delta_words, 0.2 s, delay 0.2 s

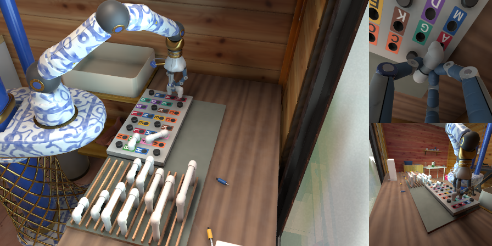R -36 800 1174, -1 100 0, 33 1 94, 12, tips 0 -20 147, 6 11 142, -4 9 141. Base. Camera 920, 0 65 76, 100 -1 0

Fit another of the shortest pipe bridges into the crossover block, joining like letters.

R right 10 down 22 away 18 ccw 4 tipright 1 open 1t500530483i479480481m518483483 B500500500
